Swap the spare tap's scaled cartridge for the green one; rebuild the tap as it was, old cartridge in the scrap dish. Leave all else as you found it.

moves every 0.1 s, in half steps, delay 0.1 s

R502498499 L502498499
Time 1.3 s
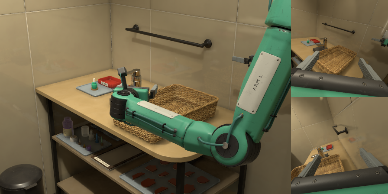C522 R612613654446507584584509553110e708614542 L496614557523508597597497478110e555610444

L504498502498498504500
L507498507492498510500
L512496511486496518500
L515496516482494523500
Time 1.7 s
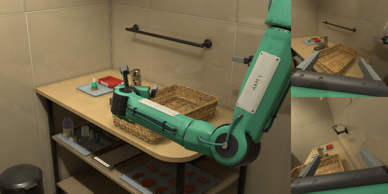C522 R612613654446507584584509553110e708614542 L496614558521513597598501479110e555610444

L516498518478494526500
L514498519477494527500
L514496519478494528500
L514496519479494527500
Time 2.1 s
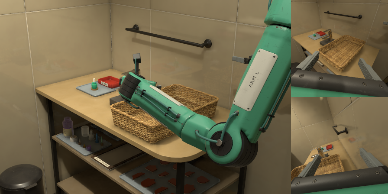C522 R612613654446507584584509553110e708614542 L499614562512532594597517482110e551608440

L513496518478494526500
L515496516478494526500
L513496518478494528500
L513496518478494528500
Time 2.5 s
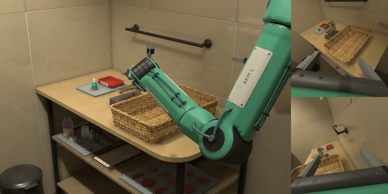C522 R612613654446507584584509553110e708614542 L501614566499549587593533482110e548606439

L513494518477494527500
L513494518478494526500
L511494517479494527500
L511494517478494528500
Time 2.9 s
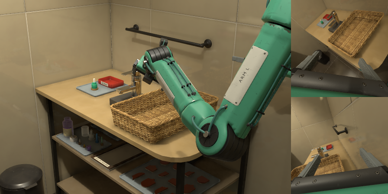C522 R612613654446507584584509553110e708614542 L504613571482562576584550479110e547607447

L512494516477494527500
L512494516478494528500
L510494515479494527500
L509492514478494526500e491498541
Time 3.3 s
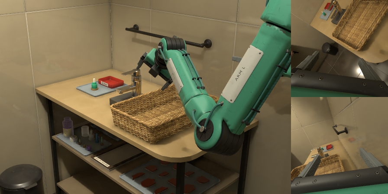C522 R612613654446507584584509553110e708614542 L506612574467569565575560474110e547608454

L509492511482496521500
L505494508488496515500
L505496504492498510500
hold
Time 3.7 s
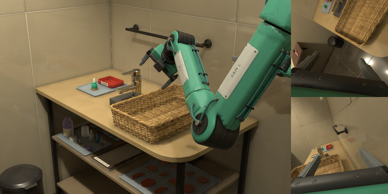C522 R612613655446507584584509553110e708614542 L507610577456571555568567469110e546607461

hold
hold
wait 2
L502498496
hold
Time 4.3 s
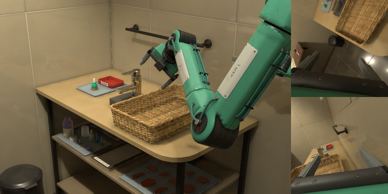C522 R612613655446507584584509553110e708614542 L507610577455571555567567468110e546607462

hold
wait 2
L502498499498502501500
L502498499498504504500
L503498501496508505500e499498503
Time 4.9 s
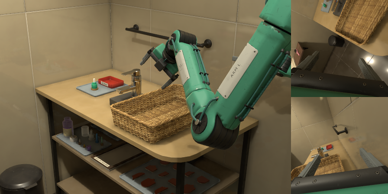C522 R612613655446507584584509553110e708614542 L507610577455571555566567467110e545607462

L503498501494510509500
L502498503492512510500e499500506
L502498503491516513500e500500507
L503498505488520515500e498500508
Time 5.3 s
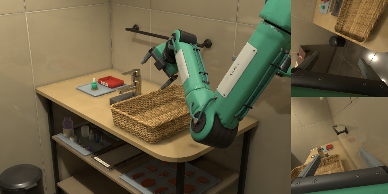C522 R612613654446507584584509553110e708614542 L507610577455571555560569459110e545607463

L503498505486522518500e496498509
L506498506484526520500e496498509
L507498507482528521500e496498509
L505498508482530523500e495498510
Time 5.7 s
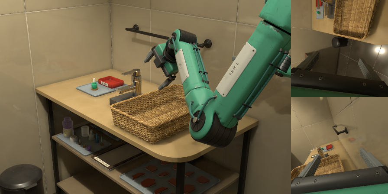C522 R612613655446507584584509553110e708614542 L508610579456571555542570443110e545607464

L505498508481534526500e495496510
L505498508479536527500e497496511
L506498510478538528500e497496514
L506498510476538529500e495496515
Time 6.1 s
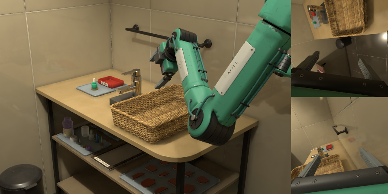C522 R612613655446507584584509553110e708614542 L509610582456571555508564423110e544606466

L506498510475542532500e495496515
L507498512474544533500e495496515
L507498512472546534500e493496516
L506496513471548537500e493496516
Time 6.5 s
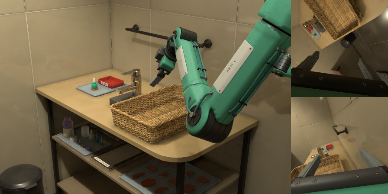C522 R612613655446507584584509553110e708614542 L510610584457572554473547416110e543605469

L507496515471550537500e496496517
L509496514470550538500e496494517
L507498512471550540500e495494515
L507498512469552541500e492496514
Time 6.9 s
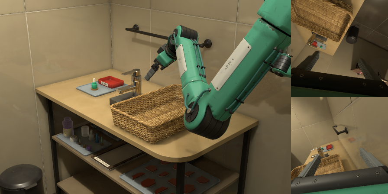C522 R612613655446507584584509553110e708614542 L511610588457573554430511429110e541604472

L509496514469554541500e493494516
L507496515469556541500e495494518
L506498513466556540500e495494518
L507498512467554542500e495494518
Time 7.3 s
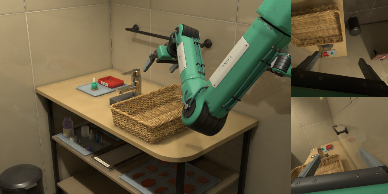C522 R612613655446507584584509553110e708614542 L512609591457573554411478460110e540603475

L509494514469554541500e495492518
L509496514469554541500e496494517
L507496512469554541500e496494517
L507496512469556541500e493492516
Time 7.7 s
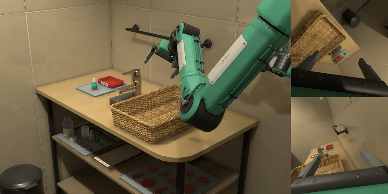C522 R612613655446507584584509553110e708614542 L514609595457573553416446507110e539602478

L506494513468554539500e493492516
L505496511468552539500e495492518
L506496510470552538500e495494515
L506496510471552537500e497494514
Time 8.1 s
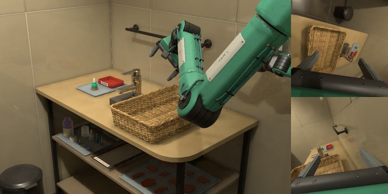C522 R612613655446507584584509553110e708614542 L515608598457574552452433556110e538600482

L506496510473550536500e497494514
L506496510473548536500e495492515
L506496510472546534500e495492515
L505496508474544533500e497494514
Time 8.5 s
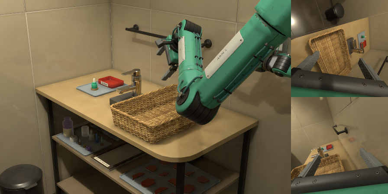C522 R612613655446507584584509553110e708614542 L516608601457574552490439579110e537599484

L505496508477542531500e497494511
L504496507478540528500e496494512
L504494507478538528500e496494512
L505496504478534526500e497494511
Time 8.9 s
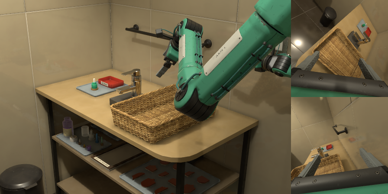C522 R612613655446507584584509553110e708614542 L517607603457574551529458586110e536598487

L505496504482532523500e497494511
L503496505482530521500e498496508
L502496503484526520500e498496508
L502496503487524517500e498496508
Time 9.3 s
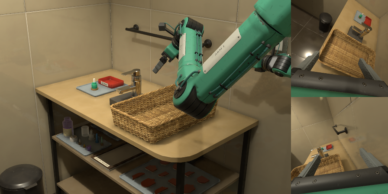C522 R612613655446507584584509553110e708614542 L518607605456575550558481579110e535596489

L502498503488522515500e497496507
L504496502490518514500
L503496501492514510500e499496506
L502498499494512509500
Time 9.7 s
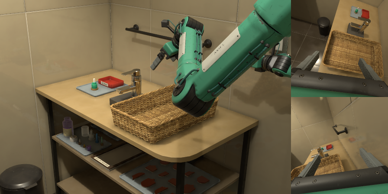C522 R612613655446507584584509553110e708614542 L518607606456574550570493571110e535595490

L502498499494508506500e502500503
L502498499498504504500
L502498499498502501500
hold
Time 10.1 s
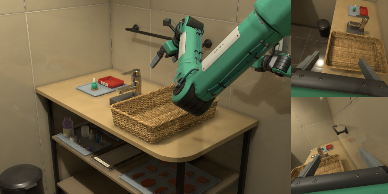C522 R612613655446507584584509553110e708614542 L518606606456574550575500566110e535595490

hold
hold
B500501499
B501503497
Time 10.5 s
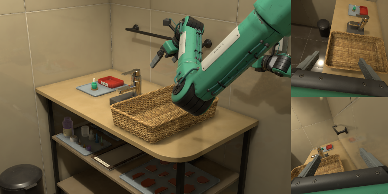C522 R612613655446507584584509553110e708614542 L518606606456575550575500566110e535595491

B503507495
B504511492
B505515489
B506518486
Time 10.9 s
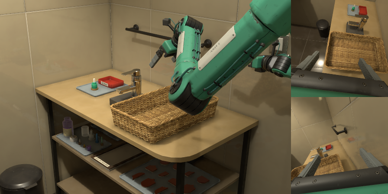C522 R612613654448507585585509552110e706614540 L518606608457575551576500564110e532595491

B508522484
B509526481
B510529478
B511532475
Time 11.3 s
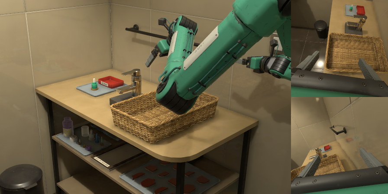C522 R611613651452507588588509547110e699614533 L514606609460575553580500560110e523595492

B513535473
B514539471
B515542468
R498498497 B516544466
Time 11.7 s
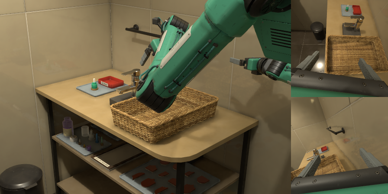C522 R609613646460507591591509539110e687614522 L509606613464575556585500553110e509595496

B518547464
B519550461
B520553459
B520556458
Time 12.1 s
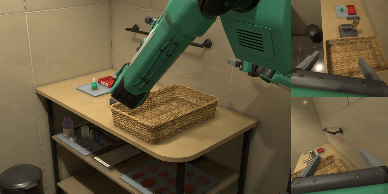C522 R607613640471507595595509529110e670614508 L503606619471575560590500543110e490595502

B521557456
B523560454
B523561453
B524563451
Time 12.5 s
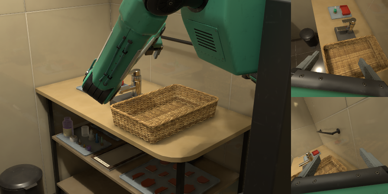C522 R601613633486507599599509514110e641614491 L495606628481575564596500529110e462595516

B525565450
B525565450
B526567449
B526568447
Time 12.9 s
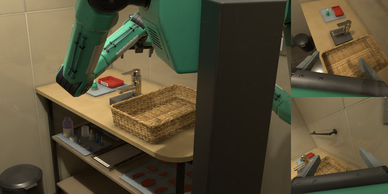C522 R595613627499507600600509500110e620614483 L490606637489575566599500516110e445595528

B526568447
B527570446
B527571446
B527571446
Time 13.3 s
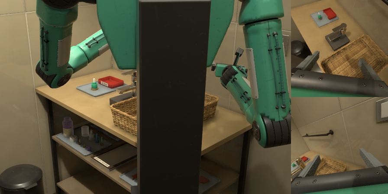C522 R588613622515507599598509484110e589614475 L486606648500575567600500499110e424595548

B528570446
B527569446
B527570446
B527570447
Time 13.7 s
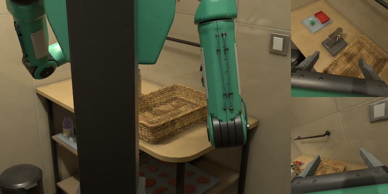C522 R579613617532507595594509468110e556614472 L483607660511575566599500483110e405595572

B527568447
B526567448
B525567449
B524565450
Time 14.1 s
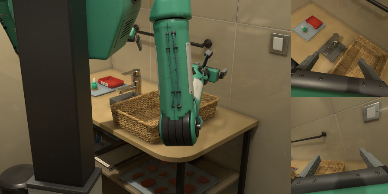C522 R569613615548507588587509452110e516614477 L482607674523575562594500465110e388595604

B525565450
B524562452
B523560454
B522559455
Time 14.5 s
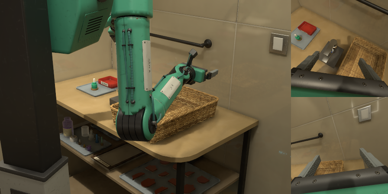C522 R561613613560507579579509439110e488614485 L483607685532575558588500452110e380595630

B522558456
B520554458
B519552460
B518549462
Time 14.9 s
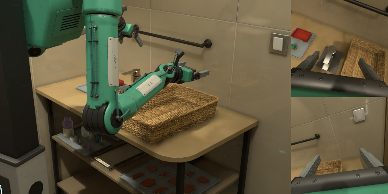C522 R554613613569507572571509431110e470614493 L485607694539575554582500442110e377595648

B518548463
B517544466
B515541469
B513537472
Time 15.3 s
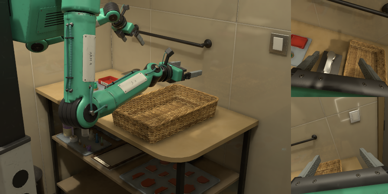C522 R547613614577507563563509423110e447614506 L489607702545575549574500433110e376595672

B512535473
B511531476
B510528479
B509525481
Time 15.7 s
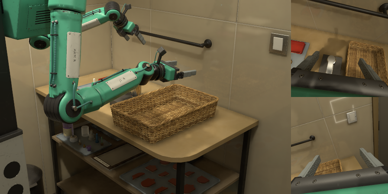C522 R543613615581507558557509419110e437614513 L491606706548575546569500428110e376595683

B508521484
B506517487
B504514489
B503510492
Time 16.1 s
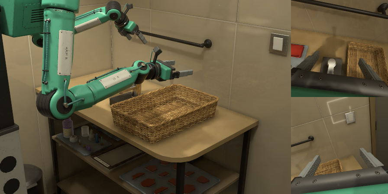C522 R541613616584507554553509416110e429614519 L493607710550575544566500425110e377595692

B502507495
hold
hold
hold
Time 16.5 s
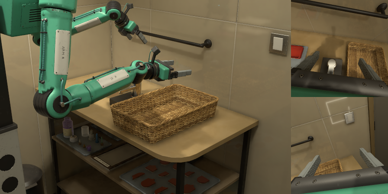C522 R540613616585507553552509415110e426614521 L493606710551575543565500424110e377595695

hold
hold
hold
hold
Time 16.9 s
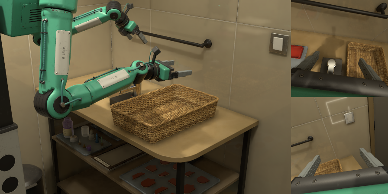C522 R540613615585507553552509415110e427614521 L493606710551575543565500424110e377595695

R497504499e504508502 L497504499e502506499
R497516499e504520502 L497516499e502518499
R499532498e503534501 L497532499e503532501
R499542498e500542504 L499542498e500540500
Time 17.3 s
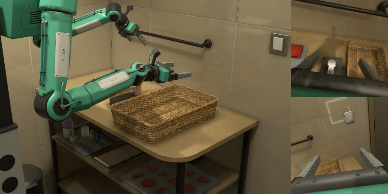C522 R540617615585507553552509415110e426618521 L493611710550575543565500424110e377599695

R497552499e494544509 L499552498e499544498
R497546499e497542507 L497546499e499542498
R497538499e502540503 L496538500e500538500
R497536499e503540501 L497536499e501538502
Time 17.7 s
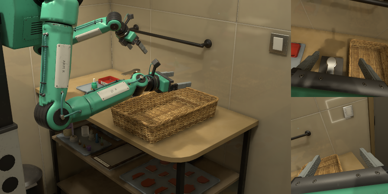C522 R540627615585507553552509415110e425627523 L493621710551575543565500424110e377608695

R497538499e503542501 L499538498e503540501
R499538498e504542500 L499536498e503540501
R499538498e504542500 L497538499e503540501
R497536499e504542500 L497538499e501540502
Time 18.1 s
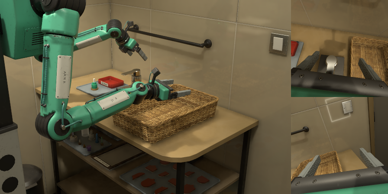C522 R540636615585507553552509415110e425636522 L493630710551575543565500424110e377617695

R497540499e503542501 L497540499e502542499
R497538499e503542501 L497536499e503540501
R497530499e508540495 L497530499e504538502
R497516499e512530493 L497516499e506528501
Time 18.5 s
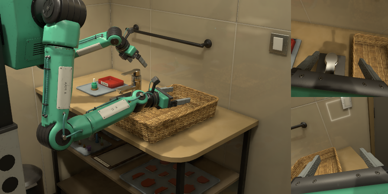C522 R540644615585507553552509415110e425643522 L493637710550575543565500424110e377624695

R499504498 L499504498e504510500
hold
hold
hold
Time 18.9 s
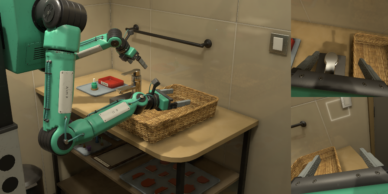C522 R540645615585507553552509415110e427646521 L493639710551575543565500424110e377628695

hold
R491494520496498505460 L480512506500496500460
R480490543489496512460 L467524511500494500460
R470486561483492518460 L477538519501496497466
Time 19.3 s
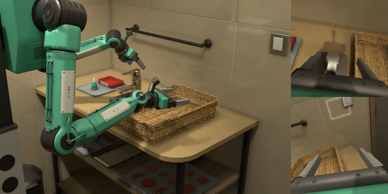C522 R539644618584510554553509416097e429646520 L491641711549575544567500425089e376628695

R465484576480490520475e601498503 L496548524501496497500
R462484583477490524500e596502532 L508546521
R461482584477490524500e586504554 L513530518
R460480582477488524500e575504574 L508512509
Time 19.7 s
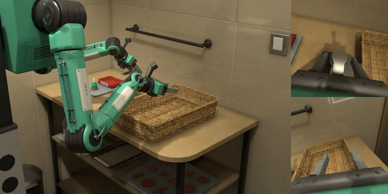C522 R532641635577532555557504418062e449646521 L491650715549574546568500427066e372630694

R460480582477488524500e562504591 L500502500500500500460
R460480582477490524500e553502603 L496498498500500500460
R460480582477490524500e545498613 L497498499500500500460
R461480577479490523500e536494614 L497498499500500500490
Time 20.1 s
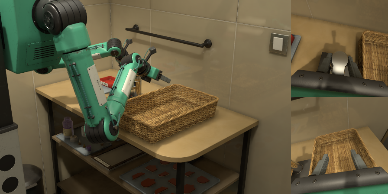C522 R524637653565554554563501422062e462646540 L491651716549574546568500427043e373630694

R464480570480492520500e528488608 L497498499500500500490
R470484554485494517500 L497498499500500500490
R479488537489494512500 L497496499
R487494517494496506500 L497482499
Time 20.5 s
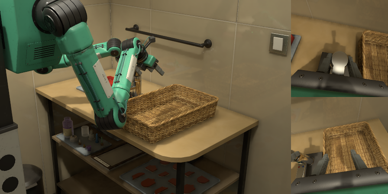C522 R516634668553570548568500426062e469644564 L491651716549574545568500427043e373630694

R496496505 L497466499
L497458499
L497466499
L499480498
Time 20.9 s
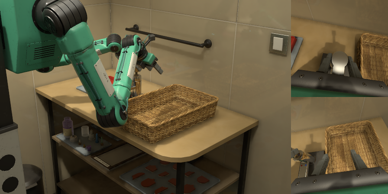C522 R516634669552571548568500427062e469644565 L491644716549574545568500427043e374628696

L499492498
hold
hold
R498498497
hold
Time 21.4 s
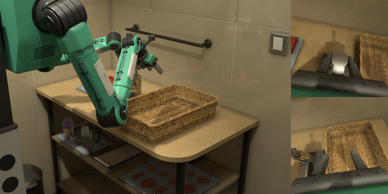C522 R516634669552571548568500427062e469644565 L491644716549574545568500427043e374628696

R498498497
R498496497
hold
R498498497
hold
